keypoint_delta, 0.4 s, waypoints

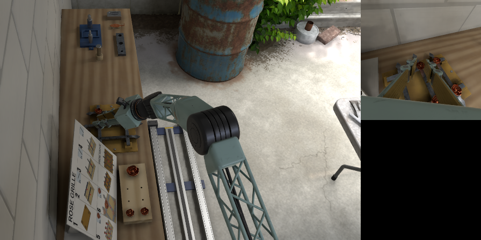R -200 1380 1101, -70 67 25, 34 0 94, 29. Base. Camera 2185, 9 77 63, 99 -11 0

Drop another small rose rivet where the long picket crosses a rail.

R500504500510501527490501473
